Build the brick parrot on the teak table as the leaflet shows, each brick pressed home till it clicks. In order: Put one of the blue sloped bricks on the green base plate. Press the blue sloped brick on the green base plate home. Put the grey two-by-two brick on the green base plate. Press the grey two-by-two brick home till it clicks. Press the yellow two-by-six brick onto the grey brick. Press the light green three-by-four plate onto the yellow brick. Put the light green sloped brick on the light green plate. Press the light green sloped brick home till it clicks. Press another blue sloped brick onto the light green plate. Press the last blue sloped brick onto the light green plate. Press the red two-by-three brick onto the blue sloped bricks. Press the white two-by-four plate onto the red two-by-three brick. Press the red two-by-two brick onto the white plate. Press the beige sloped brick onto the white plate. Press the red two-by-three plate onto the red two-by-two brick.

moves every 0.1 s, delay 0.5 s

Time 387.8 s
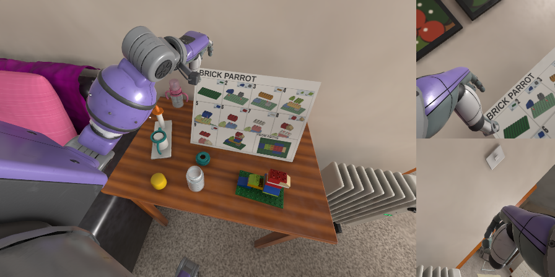C552 R677598300552578536548439563000t518538606i519556608m506543574r490540566e605568201 L493558367518583553458555428047t515496624i515410624m507456574r490460566e424582298 E529552

hold
hold
Rt500498500i500502500 L500500500
Rt500493500i499507500
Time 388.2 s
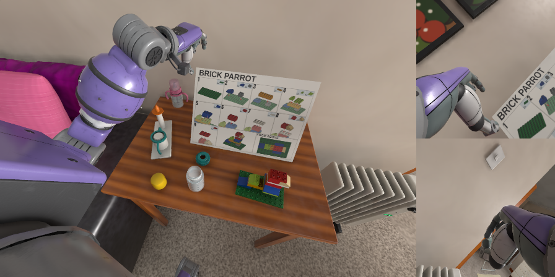C552 R677598300552578536548439563000t518538606i519556608m506543574r490540566e605568201 L489556372516582554454555430047t515496624i515410624m507456574r490460566e420578300 E529552

Rt499488500i498512500
Rt499483500i498516500
Rt498484503i498517503
Rt498486505i498514505
hold
Ri499503502
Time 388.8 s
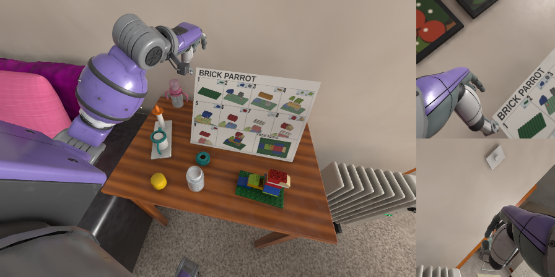C552 R676598300552578536548439563003t518534606i518561608m506543575r490540566e605568201 L489556372516582554454555430047t515496624i515410624m507456574r490460566e420578300 E529552

hold
Rt500499500
hold
hold
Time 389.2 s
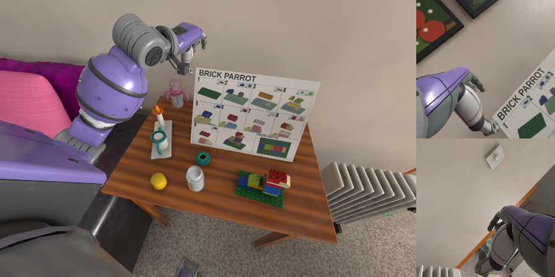C552 R676598300552578536548439563032t516515610i516580612m506543575r490540566e605568201 L489556372516582554454555430047t515496624i515410624m507456574r490460566e420578300 E529552

hold
hold
hold
hold
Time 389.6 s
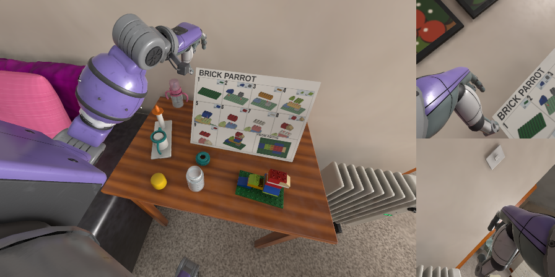C552 R676598300552578536548439563035t515512611i515582613m506543575r490540566e605568201 L489556372516582554454555430047t515496624i515410624m507456574r490460566e420578300 E529552

hold
hold
hold
hold
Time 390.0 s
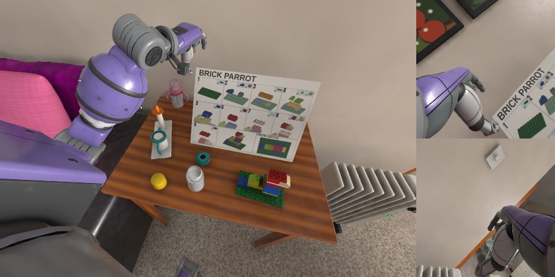C552 R676598300552578536548439563036t515512611i515582613m506543575r490540566e605568201 L489556372516582554454555430047t515496624i515410624m507456574r490460566e420578300 E529552

done
